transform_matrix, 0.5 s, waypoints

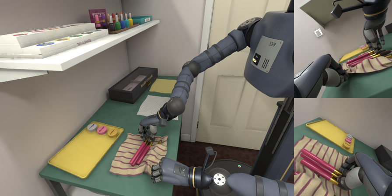R 586 85 493, 14 8 -99, 93 -36 10, 12, tips 15 32 124, 21 59 126, 4 59 125, -13 54 121, -28 55 109. L 539 250 487, 58 -31 -75, -77 11 -63, 0, tips 14 -41 125, 21 -46 124, 4 -48 126, -13 -47 122, -27 -49 109. Base. Camera 524 623 1021, 8 -86 -50, -100 -6 -6
right matrix: 0.347 0.928 0.138 0.586 0.930 -0.359 0.080 0.085 0.124 0.101 -0.987 0.493; gripper: 0.012; thumb: 0.015 0.032 0.124; index: 0.021 0.059 0.126; middle: 0.004 0.059 0.125; ring: -0.013 0.054 0.121; little: -0.028 0.055 0.109
left matrix: -0.276 -0.766 0.581 0.539 -0.946 0.108 -0.307 0.250 0.172 -0.634 -0.754 0.487; gripper: 0.000; thumb: 0.014 -0.041 0.125; index: 0.021 -0.046 0.124; middle: 0.004 -0.048 0.126; ring: -0.013 -0.047 0.122; little: -0.027 -0.049 0.109
base: 0.000 0.000 0.000

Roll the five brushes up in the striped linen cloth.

right gripper: 0.025; thumb: 0.015 0.026 0.124; index: 0.021 0.067 0.126; middle: 0.004 0.066 0.125; ring: -0.013 0.067 0.121; little: -0.028 0.068 0.110
left thumb: 0.018 -0.066 0.114; index: 0.019 -0.034 0.119; middle: 0.005 -0.040 0.122; little: -0.027 -0.050 0.109
